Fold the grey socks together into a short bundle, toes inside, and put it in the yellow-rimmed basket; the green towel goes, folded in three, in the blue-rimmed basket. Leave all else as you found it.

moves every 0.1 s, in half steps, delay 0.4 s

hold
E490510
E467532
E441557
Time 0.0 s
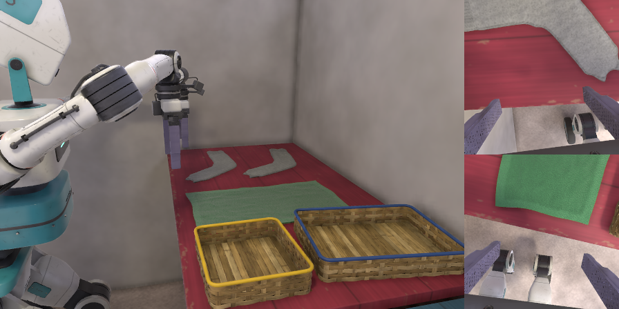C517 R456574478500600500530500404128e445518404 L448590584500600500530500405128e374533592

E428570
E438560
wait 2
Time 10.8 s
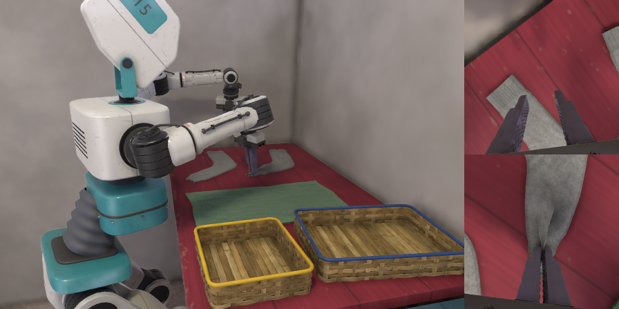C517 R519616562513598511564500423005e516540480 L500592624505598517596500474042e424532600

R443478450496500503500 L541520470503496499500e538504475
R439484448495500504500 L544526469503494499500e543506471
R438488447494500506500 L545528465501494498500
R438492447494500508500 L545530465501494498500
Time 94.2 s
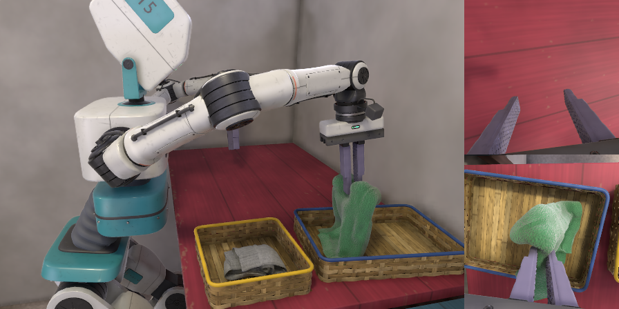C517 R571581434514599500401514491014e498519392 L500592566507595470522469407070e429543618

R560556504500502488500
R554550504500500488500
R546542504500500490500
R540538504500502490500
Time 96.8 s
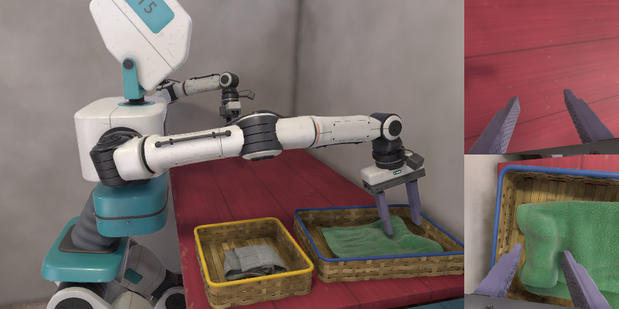C517 R603599437531595501405531491062e511535410 L500592566507595470522469407070e430543618

R419486567499494514500
R419490569499494514500
R419492569498494512500
R419492567498494512500
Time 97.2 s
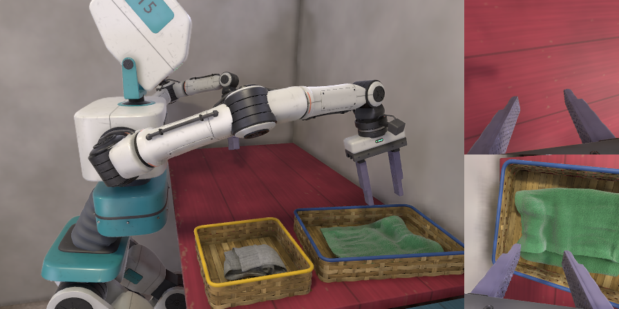C517 R589586446526597501404526488080e506524407 L500592566507595470522469407070e430543618

R419490569500494512500
R419490569499492514500
R419490567499492514500e493480532
R419490567500494512500
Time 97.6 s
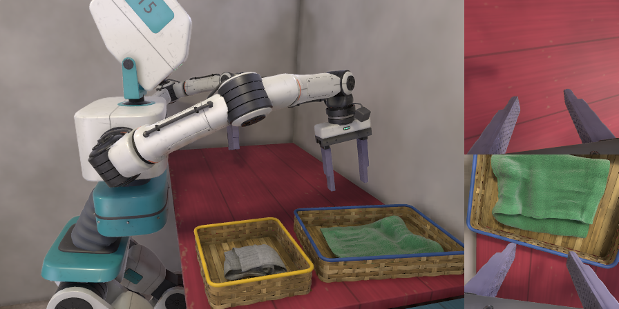C517 R571584461518598501403517483080e504519409 L500592566507595470522469407070e430543618

R421492565500494512500
R427492563500494512500
R442494550500496508500
R459496534500496506500
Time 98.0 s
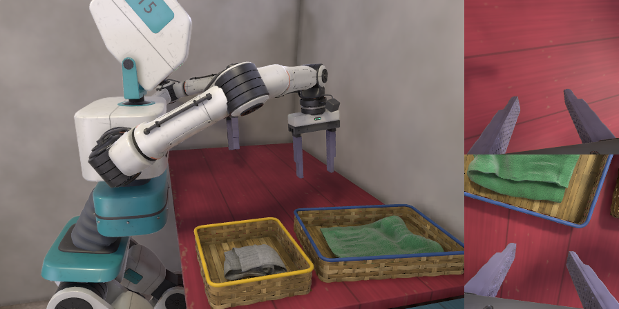C517 R553582476508600500403508478080e502515416 L500592566507595470522469407070e430543618

R479496517500498504500
hold
hold
hold
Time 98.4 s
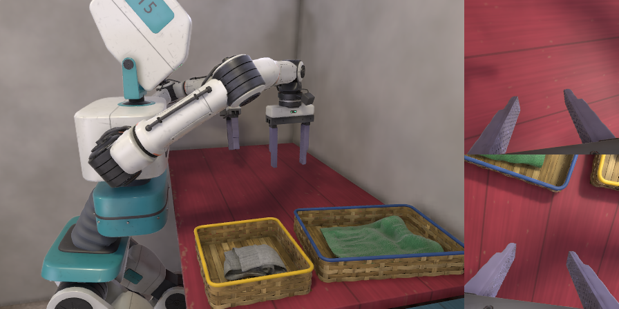C517 R539580487502600500403502475080e502513421 L500592566507595470522469407070e430543618

R515502485500502500500
R531504467500504498500
R550506450502506498500
R563506436502508498500
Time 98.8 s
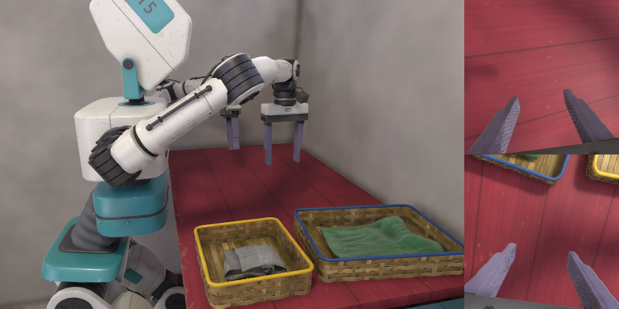C517 R536580490500600500403500474080e502513423 L500592566507595470522469407070e430543618

R571506429500510496500e503510470
R573506427498510496500
R573506427500508496500
R573508425500508496500
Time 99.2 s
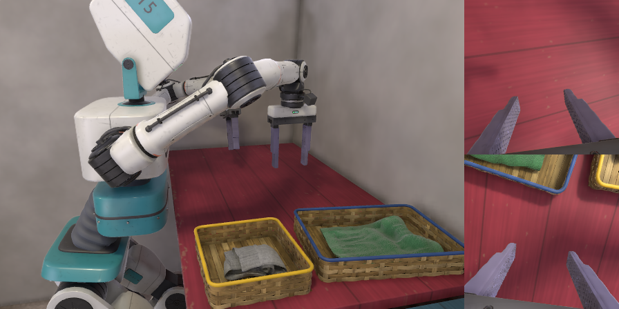C517 R545581481501600501403501477080e503516417 L500592566507595470522469407070e429543618

R573510425500510494500
R571514427500510494500
R569520425498508494500
R567528427498504492500
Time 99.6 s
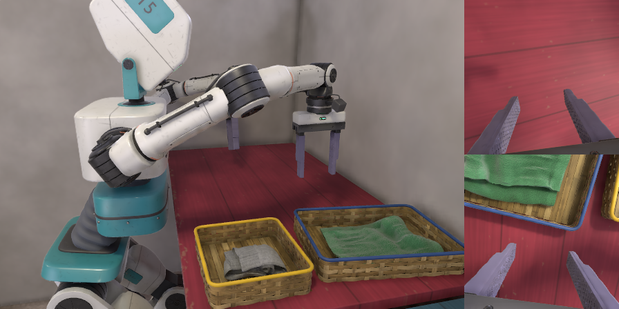C517 R559582467503600501401503483080e504519413 L500592566507595470522469407070e429543618

R565536431500502490500
R559540434500500492500
R544534448500500492500
R531522467
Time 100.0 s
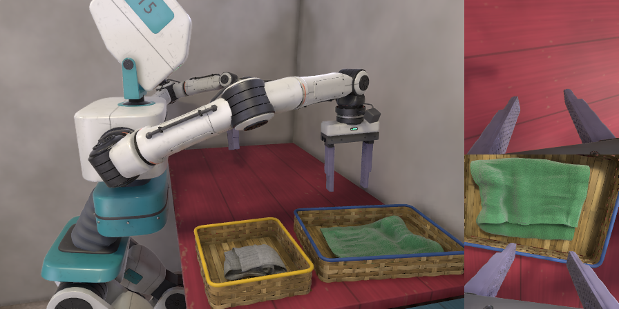C517 R575585450507600500401507490080e507524410 L500592566507595470522469407070e429543618

R517510483
R504502496498500498500
R500500502
hold
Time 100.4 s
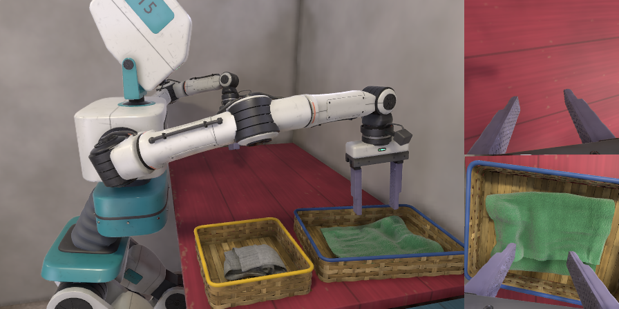C517 R587593436513599501401513491080e509531408 L500592566507595470522469407070e429543618

R498500502
R488494512500500502500
R475484523
R460474540500500504500e486466495
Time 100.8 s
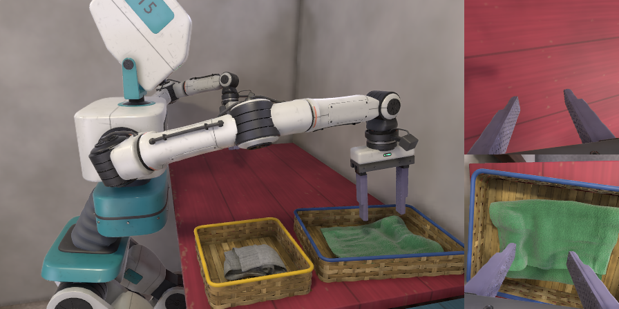C517 R589594434514599500401514491080e509533408 L500592566507595470522469407070e430543618

R448468552500500506500
R440464560500500506500
R438462560500500506500
R436460561502500506500
